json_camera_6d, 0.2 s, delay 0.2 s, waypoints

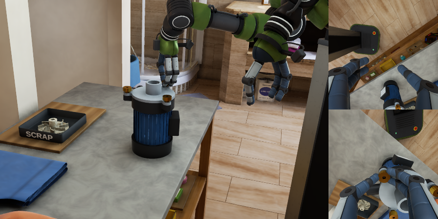R 5 -93 1208, -4 93 37, 41 36 -84, 15, tips 0 -17 145, 12 15 146, -12 15 147. L 236 -32 895, -4 92 38, -85 17 -50, 63, tips 0 41 145, 12 -39 146, -12 -40 146. Base. Camera 588, 4 -92 -38
{"right": {"position": [0.005, -0.093, 1.208], "rotation": [0.910, -0.117, 0.398, 0.413, 0.357, -0.838], "gripper": 0.015, "thumb": [0.000, -0.017, 0.145], "index": [0.012, 0.015, 0.146], "middle": [-0.012, 0.015, 0.147]}, "left": {"position": [0.236, -0.032, 0.895], "rotation": [0.529, 0.341, -0.777, -0.848, 0.173, -0.502], "gripper": 0.063, "thumb": [0.000, 0.041, 0.145], "index": [0.012, -0.039, 0.146], "middle": [-0.012, -0.040, 0.146]}, "base": [0.000, 0.000, 0.000]}

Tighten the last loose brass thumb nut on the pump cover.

{"right": {"position": [0.006, -0.093, 1.208], "rotation": [0.998, 0.014, 0.065, 0.054, 0.383, -0.922], "gripper": 0.001, "thumb": [0.000, -0.003, 0.140], "index": [0.012, 0.007, 0.143], "middle": [-0.012, 0.003, 0.142]}, "left": {"position": [0.236, -0.032, 0.895], "rotation": [0.529, 0.341, -0.777, -0.848, 0.172, -0.502], "gripper": 0.064, "thumb": [0.000, 0.041, 0.145], "index": [0.012, -0.040, 0.146], "middle": [-0.012, -0.040, 0.146]}, "base": [0.000, 0.000, -0.001]}
